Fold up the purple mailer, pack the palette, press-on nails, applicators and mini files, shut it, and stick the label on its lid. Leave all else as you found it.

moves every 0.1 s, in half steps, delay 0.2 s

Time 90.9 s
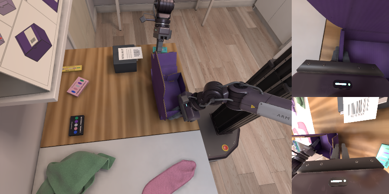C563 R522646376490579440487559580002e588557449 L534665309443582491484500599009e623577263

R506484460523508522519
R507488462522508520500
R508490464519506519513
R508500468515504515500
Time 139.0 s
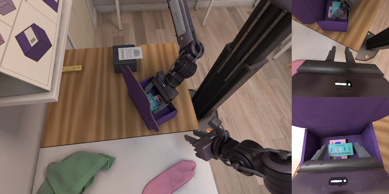C563 R511660323441574467451500587092e529578415 L548647285465582546586508551030e637552252

R506440511e474488514
R502438520e474486519
R485456544e474478541
R468480572500502500464e477470567
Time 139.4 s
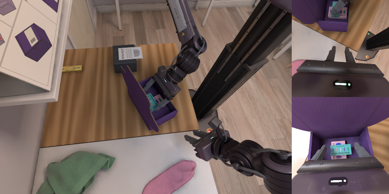C563 R512651324442574467451500587092e525577417 L548647285465582546586508551030e637552252

R453492586e478460582
R446494590e480452586
R444494589e481446583
R445494587e483440577
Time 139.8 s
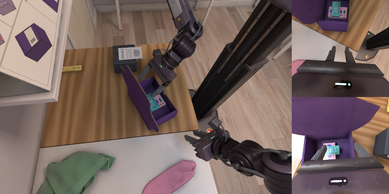C563 R506645337442575468451500587092e520570430 L548647285465582546586508550030e637552252

R441494584
R434496579
R423496560500502500500
R411496537499506498500
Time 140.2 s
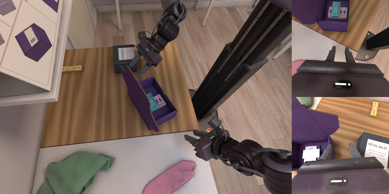C563 R493644356441574468452500587056e516557448 L548647285465582546586508550030e637552252

R401500515501512497500
R399504498503516496500e477502478
R400508500501518497500e478510471
R400512508501518497500
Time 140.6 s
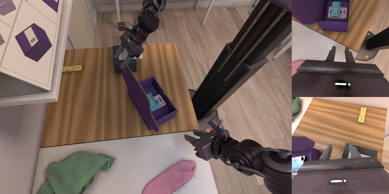C563 R473644365441575471456500590056e514549453 L548647285465582546586508550030e637552252

R402516521503518496500
R404516524501518497500
R405518526501518497500
R405518526501518497500
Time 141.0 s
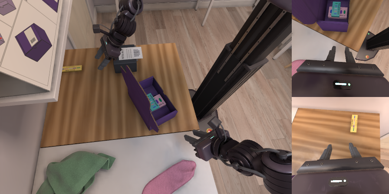C563 R450647367439577480469500595056e510552447 L548647285465582546586508551030e637552252

R409516524501516497500e478514451
R421514522501514497500
R449508514501510497500
R477502508
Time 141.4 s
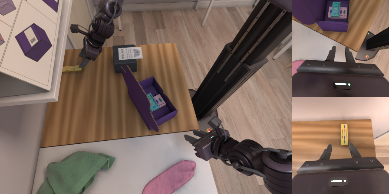C563 R429651372439578488482500598056e507555438 L548647285465582546586508550030e637552252

R493498504500502500500
R501498502
hold
hold
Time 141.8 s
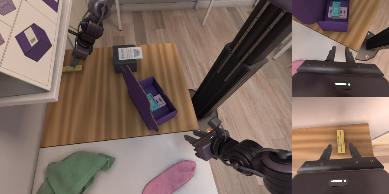C563 R421653374439579492487500599056e505557433 L548647285465582546586508550030e637552252

R480528497
R462558493
R464558492
R472544495
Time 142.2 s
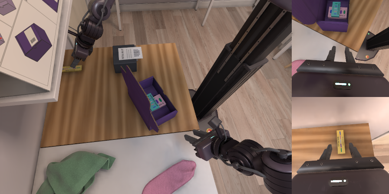C563 R419655374439579492487500599056e504558430 L548647285465582546586508550030e637552252

R484528500
R492514502
R499506503
R501500502
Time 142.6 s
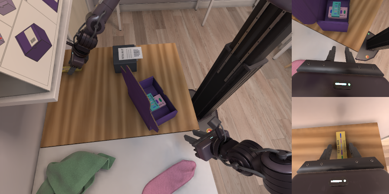C563 R413666373439579492487500599056e503562414 L548647285465582546586508551030e637552252

hold
R500498500500500500472
hold
R501498502
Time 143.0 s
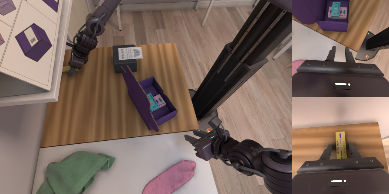C563 R412667373439579492487500599056e503562412 L548647285465582546586508550030e637552252

hold
hold
hold
hold
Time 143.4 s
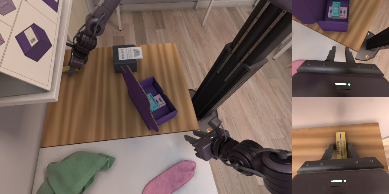C563 R412667373439579492487500599041e503562411 L548647285465582546586508550030e637552252

R503498501500500500495
R503496501
R505484502
R508466502
R515452503
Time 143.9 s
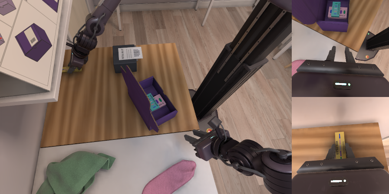C563 R412667373439579492487500599031e503562412 L548647285465582546586508550030e637552252

R521446505e497478561
R516460505e494482540
R510480501
R504492498
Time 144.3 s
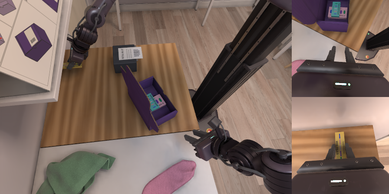C563 R415658373439579492487500599031e503559425 L548647285465582546586508550030e637552252

hold
R501498502
hold
hold
